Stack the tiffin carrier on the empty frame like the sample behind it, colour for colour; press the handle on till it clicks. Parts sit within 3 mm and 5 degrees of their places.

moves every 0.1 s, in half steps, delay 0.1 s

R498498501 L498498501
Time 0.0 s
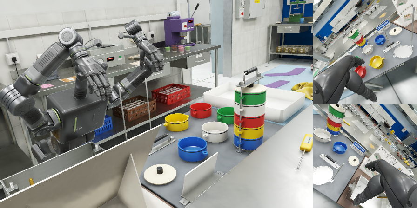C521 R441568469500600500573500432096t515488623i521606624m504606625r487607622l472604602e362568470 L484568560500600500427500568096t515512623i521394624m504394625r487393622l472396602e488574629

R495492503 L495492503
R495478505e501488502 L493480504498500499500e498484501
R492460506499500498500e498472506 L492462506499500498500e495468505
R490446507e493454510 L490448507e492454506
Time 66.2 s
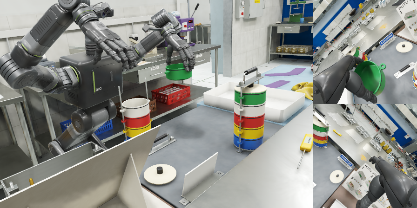C521 R464538432500600500579500439096t515464606i521630607m504630608r487630605l469624585e382537451 L514558512500600500437500578096t516515622i522391623m504394625r487397621l472400605e516522609

L400452466e452454443
L401452466500498500500
L401452466500498500500
L401454466500496500500
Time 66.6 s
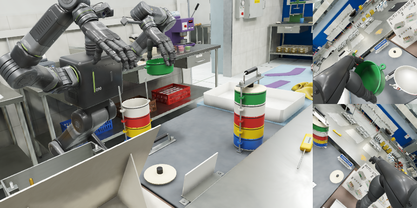C521 R464538432500600500579500439096t515464606i521630607m504630608r487630605l469624585e382537451 L495550505501600500435500576096t515515622i522391623m505393625r487397621l472400604e507513598

L400456464
L405478467498496501500e438472447
L420514474
L447544483
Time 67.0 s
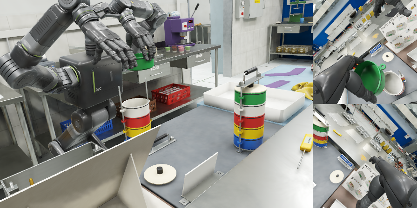C521 R464538432500600500579500439096t515464606i521630607m504630608r487630605l469624585e382537451 L473543496500600500433500574096t515515622i522391623m505393625r487397621l473400604e493505584

L475554493500500500500t498482503i498514504m500510501
L494544500
hold
hold
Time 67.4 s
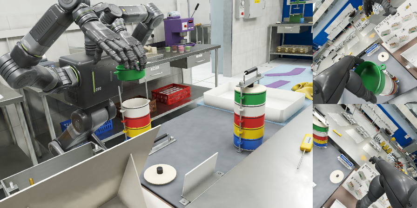C521 R464538432500600500579500439096t515464606i521630607m504630608r487630605l469624585e382537451 L468552494500600500433500574096t515515622i522391623m504393625r487397621l473400604e493507581

R497496503 L499496504
hold
hold
hold
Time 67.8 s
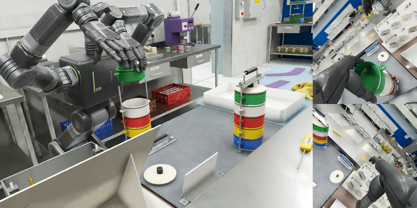C521 R464538432500600500579500439096t515464606i521630607m504630608r487630605l469624585e382537451 L468553494500600500433500574096t515515622i522391623m504393625r487397621l473400604e493507581

L501498504
L503498505
hold
hold
hold
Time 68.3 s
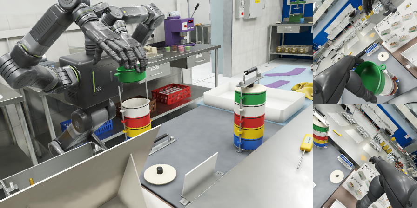C521 R464538432500600500579500439096t515464606i521630607m504630608r487630605l469624585e382537451 L468553494500600500433500574096t515515622i522391623m504393625r487397621l473400604e493507582

L499516504499498502500t498483503i497514504r501507502
L499536504497496503500
L499546504497496503500e507510496
L499542502m501509501r501505501e504508495
